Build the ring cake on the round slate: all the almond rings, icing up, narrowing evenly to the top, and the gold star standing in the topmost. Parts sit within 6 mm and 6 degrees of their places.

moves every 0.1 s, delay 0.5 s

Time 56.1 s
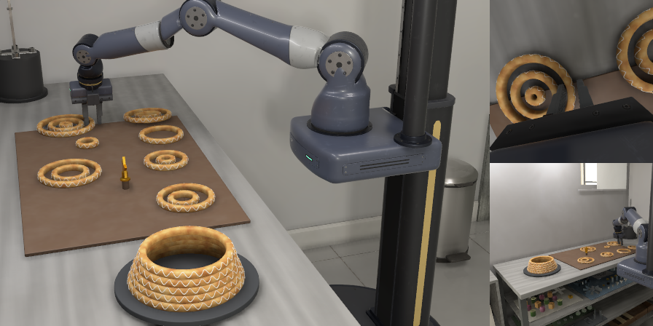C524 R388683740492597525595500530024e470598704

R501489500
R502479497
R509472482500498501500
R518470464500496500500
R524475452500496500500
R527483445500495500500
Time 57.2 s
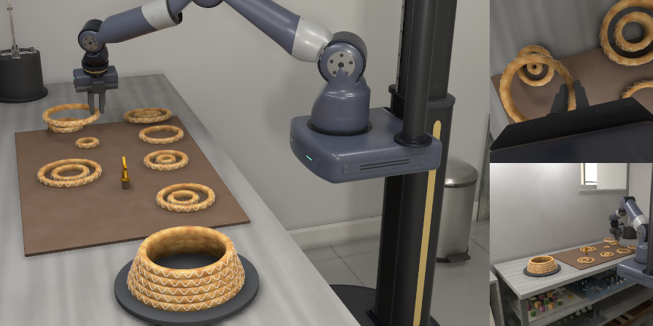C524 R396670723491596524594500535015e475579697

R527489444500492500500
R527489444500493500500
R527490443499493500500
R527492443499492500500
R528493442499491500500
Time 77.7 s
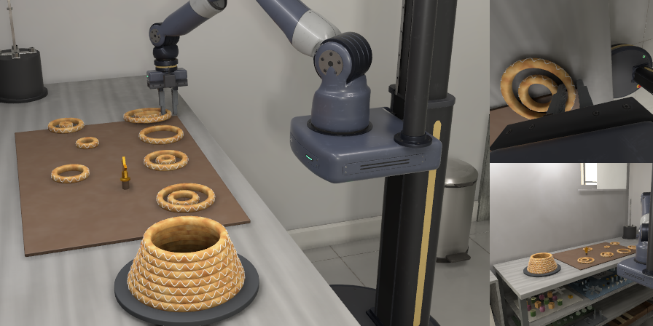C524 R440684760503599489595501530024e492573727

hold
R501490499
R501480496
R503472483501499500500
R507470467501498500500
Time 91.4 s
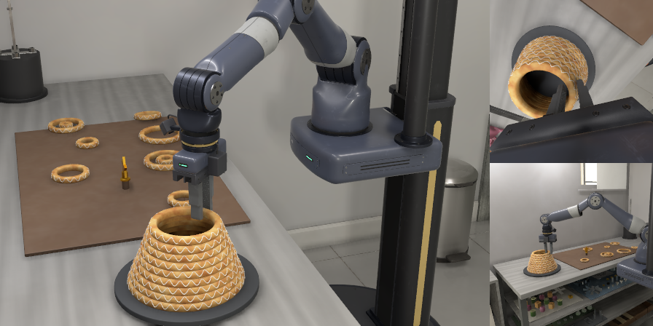C524 R476656545500600500545500589024e517572614

R500480505
R497478522499501500500
R494482541500502500500
R492490555500502500500
R491501562500502500500
R490506564500502500500
R490507564500502500500
R491507564501503500500
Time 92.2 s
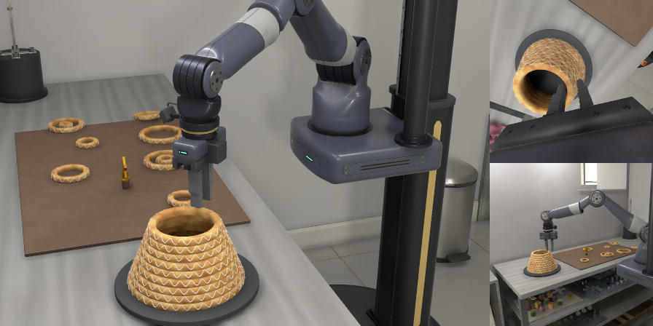C524 R475650548500600500546500589024e518566618

R491507563501503500500
R490507564501503500500
R490506563500503500500
R490507564500503500500
R491507563501503501500
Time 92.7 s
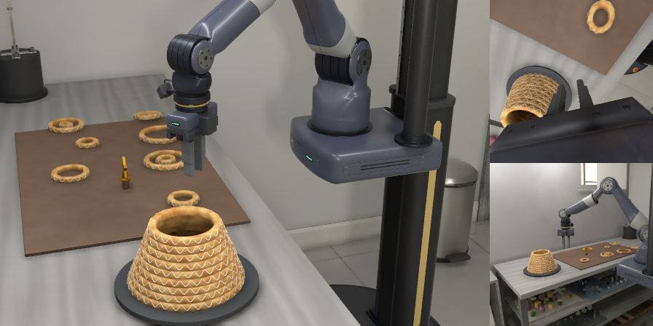C524 R470650581500600499549501587024e518550638

R491507564501503501500
R490507562501503500500
R490508562501503500500
R490507563501503500500
R490507564500503500500
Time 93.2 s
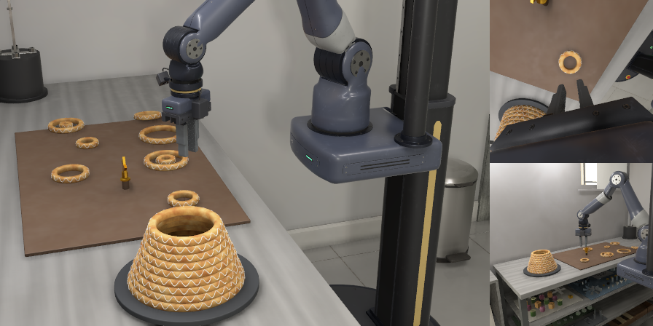C524 R465655615500600499554501584024e518542654

R489507563500503500500
R490508562501503500500
R489508563501503500500
R489507564501503500500
R489507564501503500500
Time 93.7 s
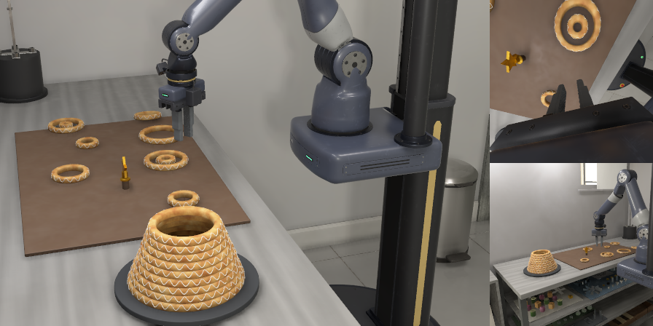C524 R459659650500600500559500581024e516539668

R489508564
R489508562501502501500
R489509562501502501500
R490512558501502500500
R492518545
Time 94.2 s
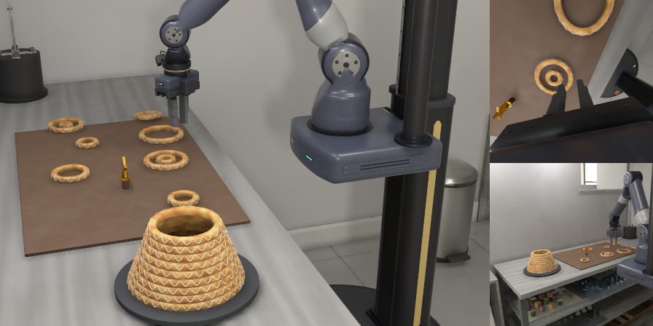C524 R454663684500600499564501577024e510541683

R495521528
R497516513
R498509504
R500504500
hold
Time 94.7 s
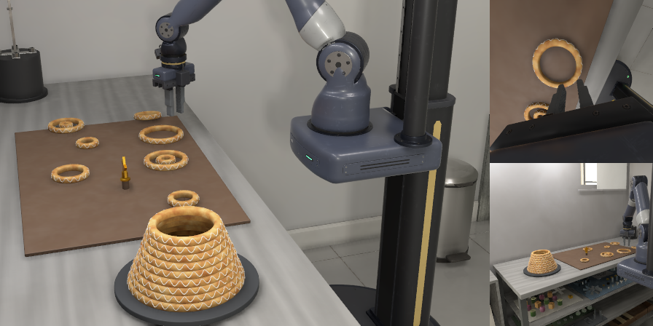C524 R448669718500600499567501574024e503548699

hold
R500499499
hold
hold
hold
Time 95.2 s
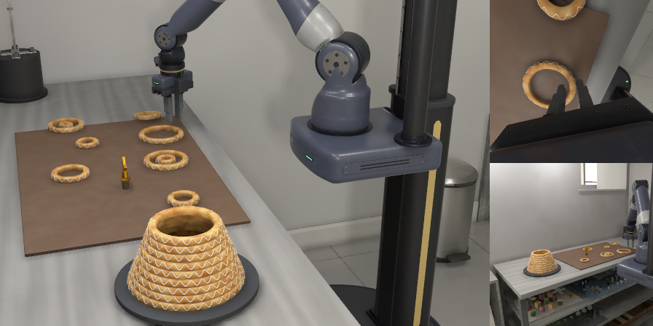C524 R447676726500600500567500574024e498553704

hold
hold
R501500499
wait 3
R502505499
R503512498
R502515498
R501514499
R501510500
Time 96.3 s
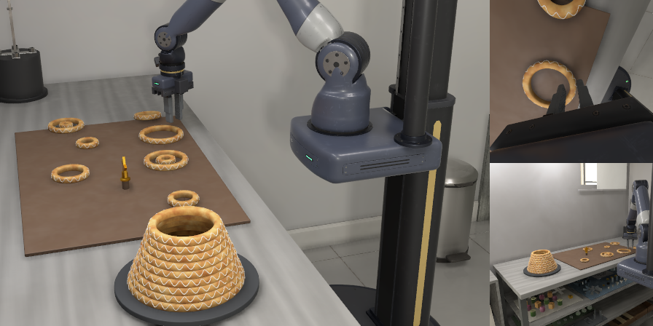C524 R447676725500600500567500574024e498553704

R501506500
R501503500
hold
hold
R500499500500500500476
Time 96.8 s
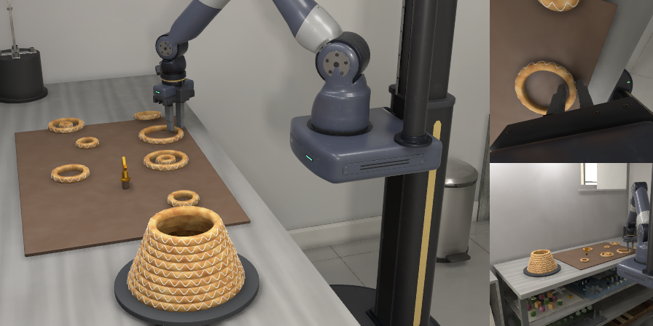C524 R448683725500600500567500574024e495556705

hold
hold
hold
hold
hold
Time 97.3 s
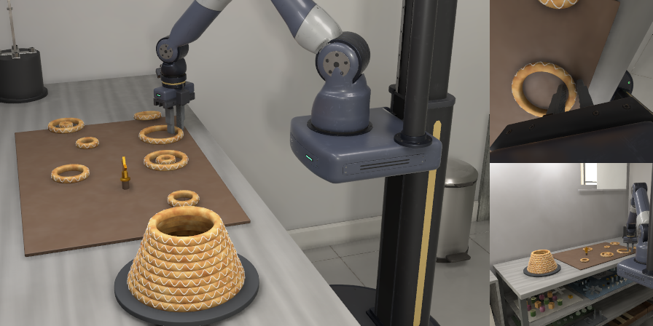C524 R448684725500600500567500574020e494557706

R501489500
R501479497
R504472480
R507471461500499500500
R509475448500498500500
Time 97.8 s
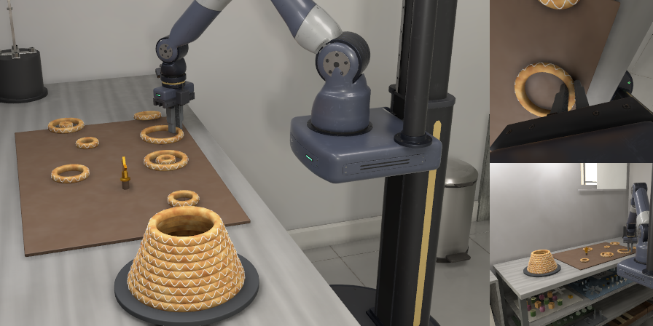C524 R448684725500600500567500574015e494557706

R510482441500498500500
R510485438499498500500
R510486438499498500500
R510486437499497500500
R510486438499497500500
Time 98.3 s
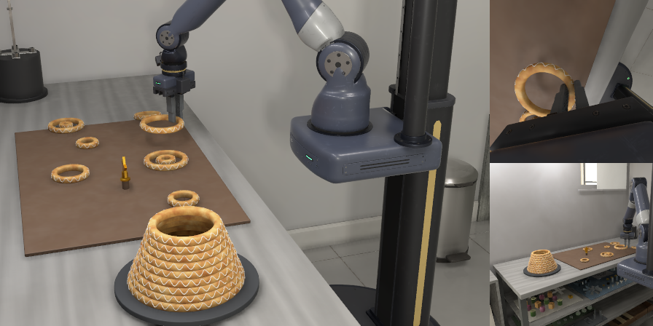C524 R450671710500600500566500575015e503547695

R510487438499497500500
R510487438499497500500
R510488437499497500500
R510488437499497500500
R510489438499497499500
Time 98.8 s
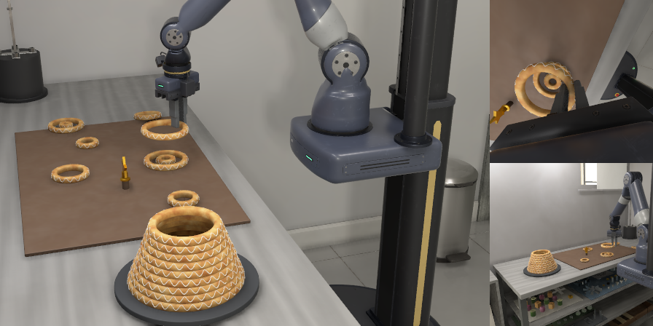C524 R455664679500600501563500578015e510541681

R509490437499497500500
R509491437499497500500
R510490437499497500500
R510490436499497500500
R509490438499497500500
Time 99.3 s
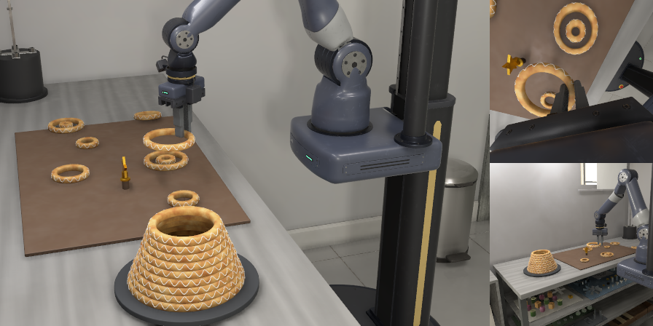C524 R460657645500600501558500581015e517539668

R509490437499497500500
R510490437499497500500
R510490437499497500500
R509490439499497499500
R509490439
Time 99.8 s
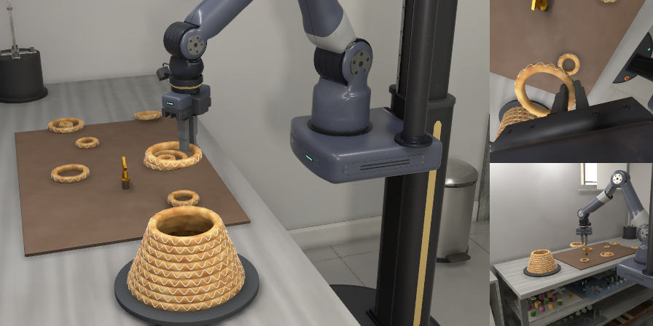C524 R465652610499600501554500584015e519542654

R510490437500498500500
R510491438
R510495441499498500500
R507504455
R505512470
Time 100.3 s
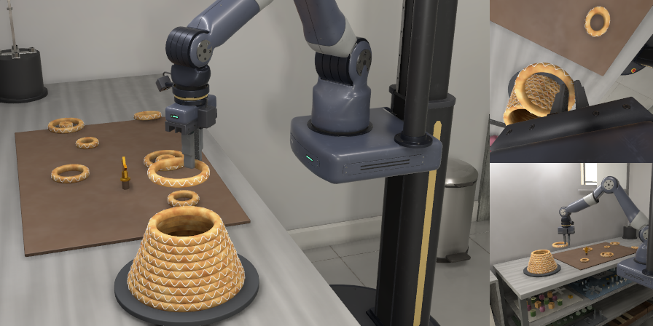C524 R470646575500600500549500587015e519550637

R502512486
R501508497
hold
hold
R500499501
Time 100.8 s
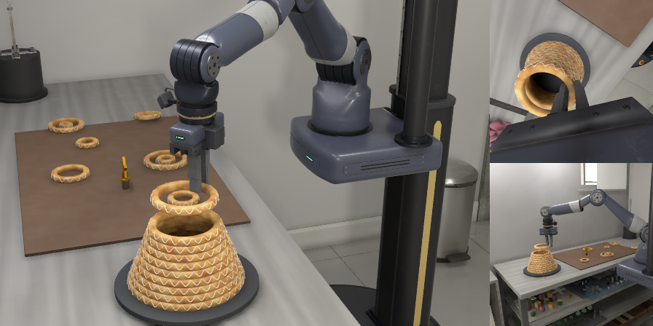C524 R475646546500600501546499589015e518567618

hold
hold
hold
hold
hold
R501498503
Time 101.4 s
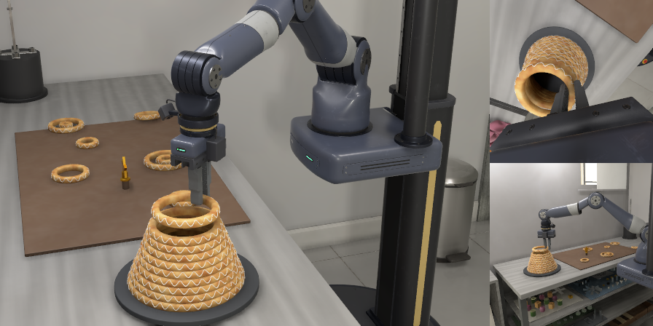C524 R475649543500600500546500589015e517571615

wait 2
R500499501
hold
R500500501
R500505501500499501500
R500510502
R501510502
R501506501499500500510
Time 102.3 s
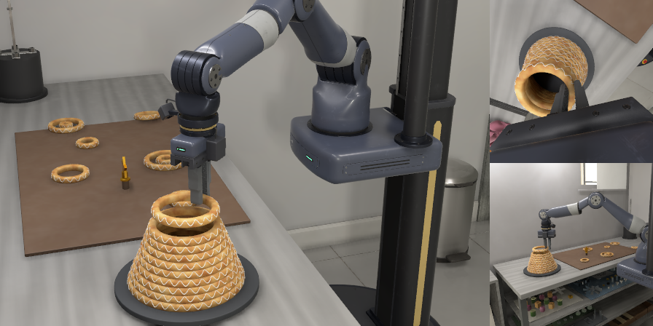C524 R475649544500600500546500589015e517571615

hold
R500500501
hold
hold
hold
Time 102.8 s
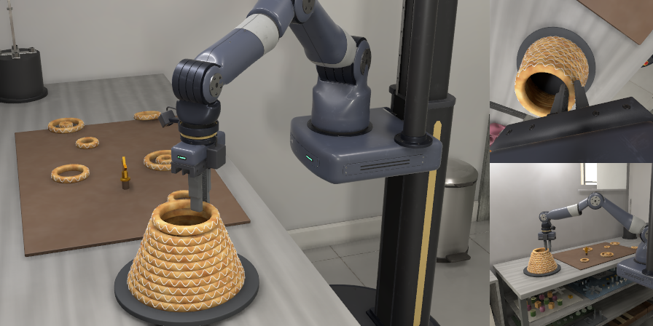C524 R475653544500600500546500589018e517571614

R501489502
R501480505
R497479522500500500500
R493483541
R491493555
R491504562
R490510563
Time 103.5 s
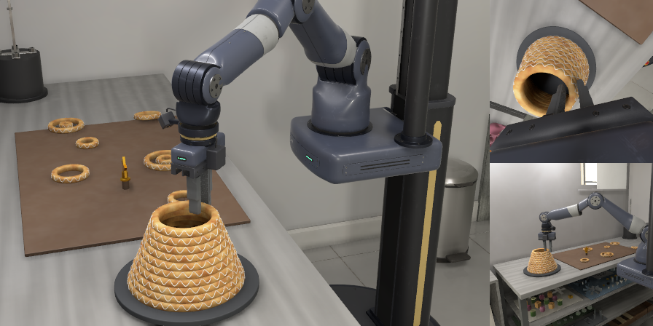C524 R475652544500600500546500589025e517571615

R490511562
R490511563
R491510562
R490510562
R490511564501500500500
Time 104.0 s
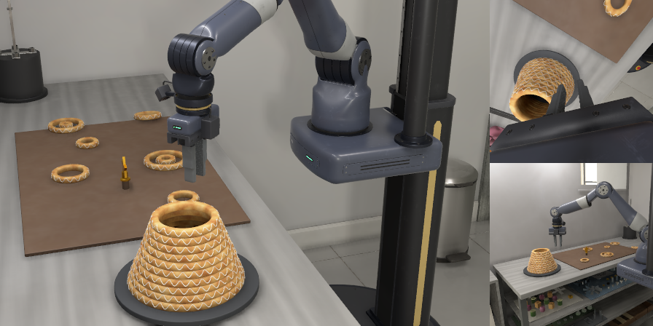C524 R471647569500600499546501589025e518553633

R490511563
R490511563
R490511563
R490510562
R490511562
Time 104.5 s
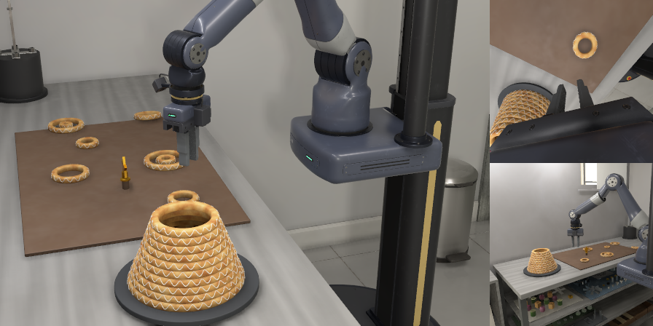C524 R465654603500600499546501589025e517544650

R490511562
R489511563
R489511562
R489513561
R490516558
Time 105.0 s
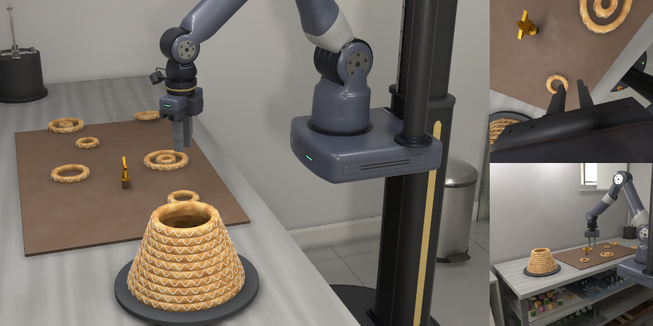C524 R460660634500600499546500589025e515541661

R493520543
R495522527
R498517513
R499510503
R500504500
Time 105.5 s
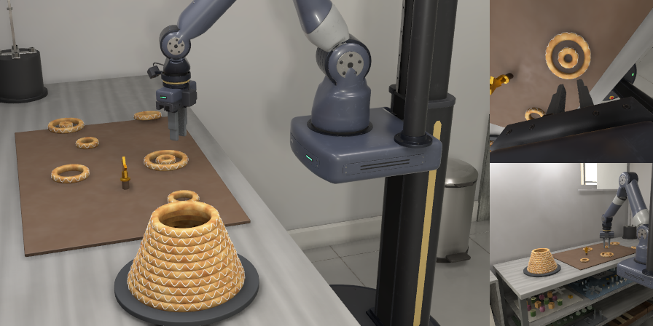C524 R454666668500600499546501589025e508542675

hold
hold
hold
hold
R501500499
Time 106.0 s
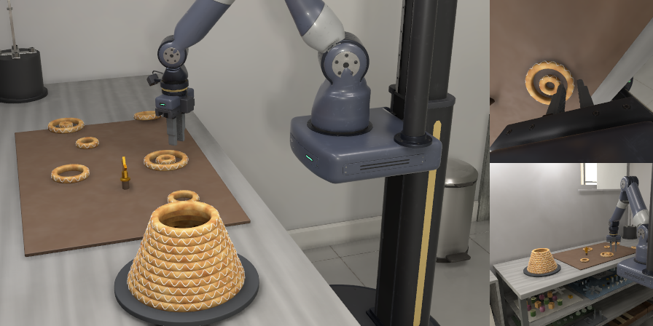C524 R452676682500600500546500589025e501547681

hold
hold
R500500500
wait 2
R500505501
R500511501
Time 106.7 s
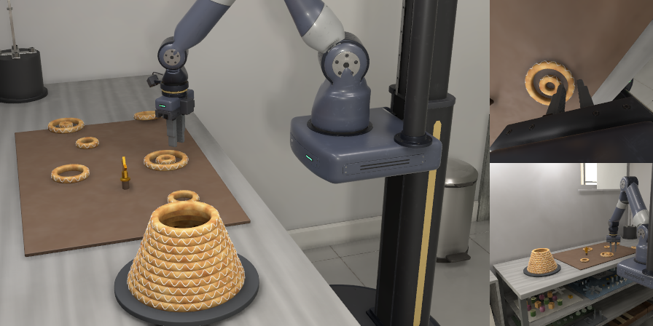C524 R452676681500600500546500589025e501548681

R500514501
R501514501
R501511501
R500506500
R500502500
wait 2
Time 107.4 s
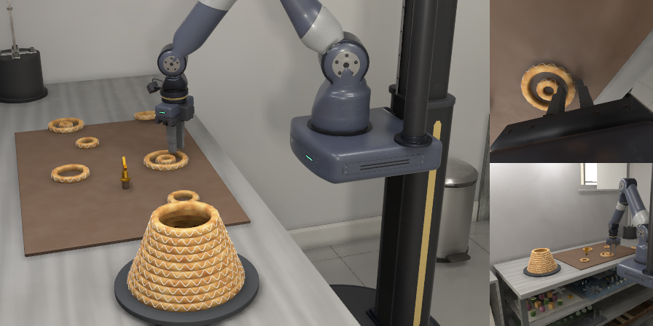C524 R452681681500600500546500589025e498550681

R501500500500500500475
hold
hold
hold
hold
hold
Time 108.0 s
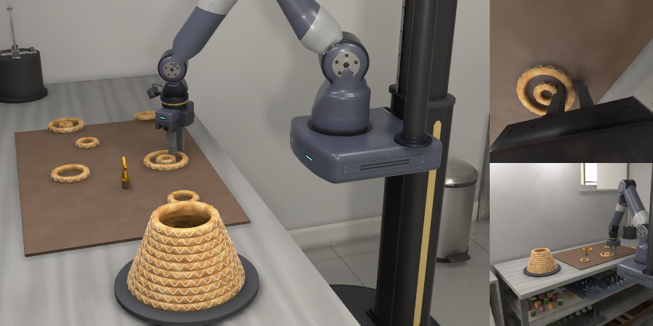C524 R452684681500600500546500589025e495552681

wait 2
R501489501
R501478498
R503467483500499500500
R506462467500498500500
R508463453500498500500
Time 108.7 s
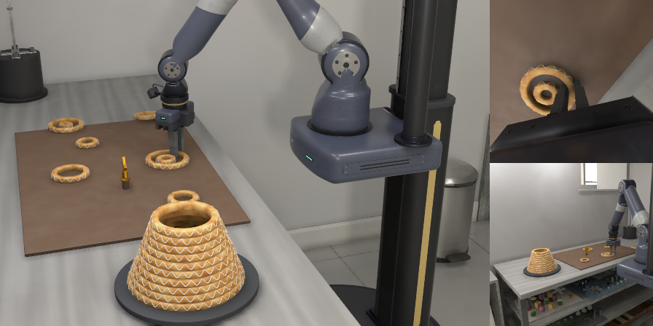C524 R452684681500600500546500589015e495552681

R509468446500498500500
R509473442499497500500
R509478440499496499500
R508482439499496499500
R509486437499496500500
